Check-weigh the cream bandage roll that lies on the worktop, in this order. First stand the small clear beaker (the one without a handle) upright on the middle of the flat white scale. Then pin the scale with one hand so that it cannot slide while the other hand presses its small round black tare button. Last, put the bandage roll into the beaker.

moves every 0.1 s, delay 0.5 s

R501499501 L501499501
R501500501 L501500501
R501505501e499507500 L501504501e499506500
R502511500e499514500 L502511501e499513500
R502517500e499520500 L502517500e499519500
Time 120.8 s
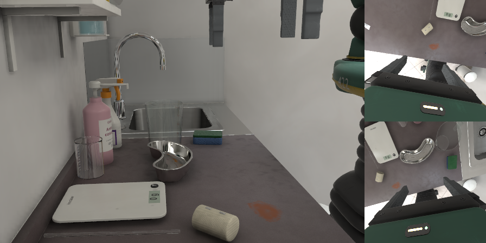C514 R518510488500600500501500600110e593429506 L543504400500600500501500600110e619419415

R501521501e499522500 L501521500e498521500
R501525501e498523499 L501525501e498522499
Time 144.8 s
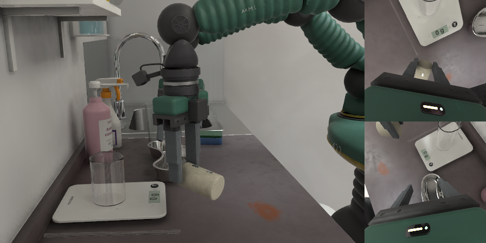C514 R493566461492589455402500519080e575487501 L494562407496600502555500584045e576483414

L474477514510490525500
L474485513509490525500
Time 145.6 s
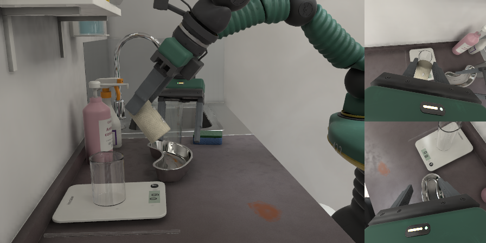C514 R493566461492589455402500519080e575487501 L471535418430569520526499597045e595469411

L491499505502496512500e482528461
L487502507502494515500
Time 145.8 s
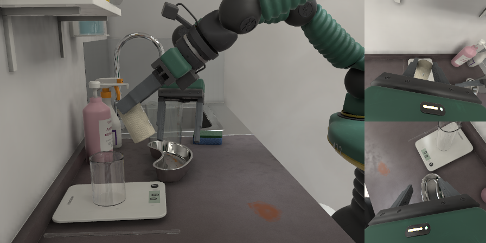C514 R493566461491589455402500519080e575487501 L466537420418555516519500598045e594470405

L485503509502493518500
L488503508501495516500
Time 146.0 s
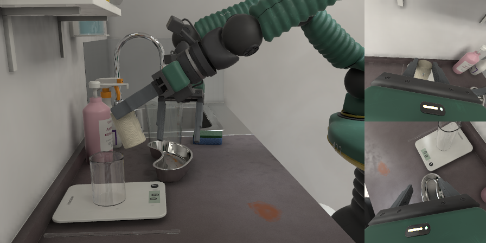C514 R493566461491589455402500519080e575487501 L464539421413548512514500599045e592473396

L493502506501497511500
L498501504500498506500
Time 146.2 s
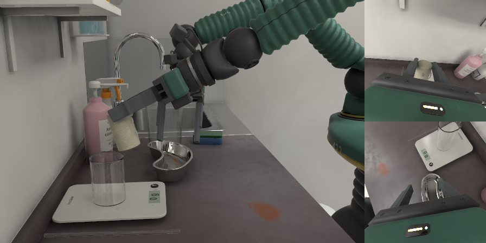C514 R493566461491589455402500519080e575487501 L462539421410542510511501599045e589479388

L501499503
hold
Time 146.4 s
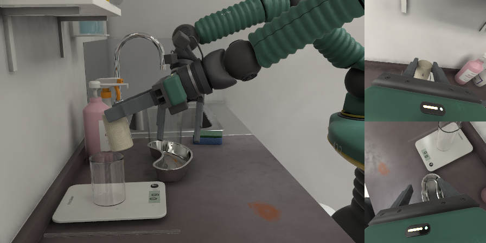C514 R493566461491589455402500519080e575487501 L459540422405531506506500600045e583487382

hold
L501505501
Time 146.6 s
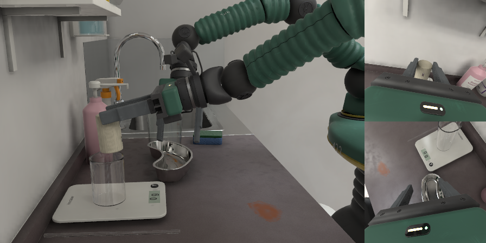C514 R493566461491589455402500519080e575487500 L456541423402521503503500600045e579492381

L500512502
L500519503
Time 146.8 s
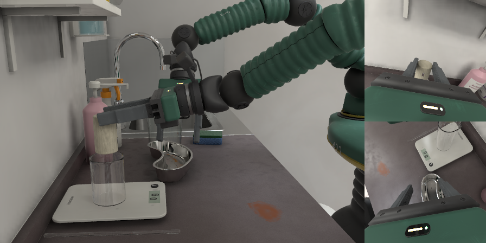C514 R493566461491589455402500519080e575486500 L456541424402517501501500600045e578493381

L501523503e488520496
L501524501e489521495
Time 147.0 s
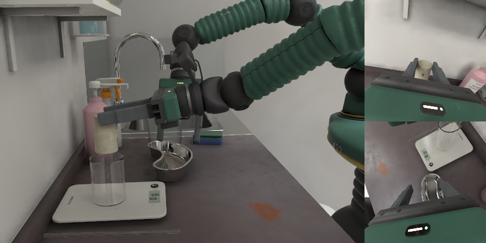C514 R493566461491589455402500519080e575486501 L456541424402517501501500600045e578493381

L501522501e490519496
L501518501
